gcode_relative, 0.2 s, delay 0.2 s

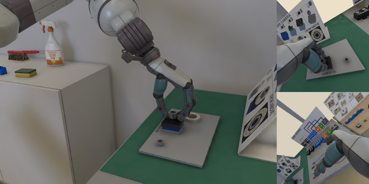R 700 -41 282, -9 93 -36, 93 -5 -36, 119, tips 21 -14 152, 30 130 154, 6 130 155. L 479 633 66, 0 -1 -100, -79 -61 1, 27, tips 21 -34 153, 34 -82 155, 9 -81 155. Camera 942 123 406, -72 59 -37, 64 76 -4

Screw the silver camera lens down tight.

T1 G91 G1 X0.0 Y-0.1 Z0.0
T2 G91 G1 X-0.3 Y0.6 Z0.1 A0.1 B0.0 C21.4 S27.5
